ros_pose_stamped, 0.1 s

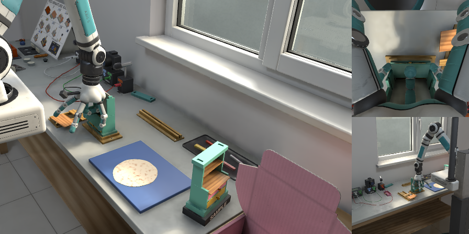R 394 171 831, -11 0 -99, 78 62 -9, 117, tips 0 -120 127, 111 -36 130, 36 45 147, 13 -17 94, -53 -20 147. Base. Camera -51 -873 1461, 56 68 -47, 80 -60 7
pose: {position: {x: 0.3937, y: 0.1706, z: 0.8315}, orientation: {x: -0.437, y: -0.898, z: 0.025, w: 0.047}}
gripper: {position: 0.1170}
thumb: {thumb_x: 0.0000, thumb_y: -0.1204, thumb_z: 0.1267}
index: {index_x: 0.1107, index_y: -0.0359, index_z: 0.1300}
middle: {middle_x: 0.0359, middle_y: 0.0450, middle_z: 0.1474}
ring: {ring_x: 0.0127, ring_y: -0.0174, ring_z: 0.0935}
little: {little_x: -0.0529, little_y: -0.0196, little_z: 0.1471}
base: {forward: 0.0000, left: 0.0000, turn_left: 0.000}

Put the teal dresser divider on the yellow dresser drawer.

pose: {position: {x: 0.3936, y: 0.1706, z: 0.8315}, orientation: {x: -0.437, y: -0.898, z: 0.025, w: 0.046}}
gripper: {position: 0.1116}
thumb: {thumb_x: 0.0000, thumb_y: -0.1024, thumb_z: 0.1412}
index: {index_x: 0.1017, index_y: -0.0334, index_z: 0.1370}
middle: {middle_x: 0.0424, middle_y: 0.0536, middle_z: 0.1474}
ring: {ring_x: 0.0127, ring_y: -0.0174, ring_z: 0.0933}
little: {little_x: -0.0654, little_y: -0.0236, little_z: 0.1466}
base: {forward: -0.0001, left: 0.0000, turn_left: 0.000}
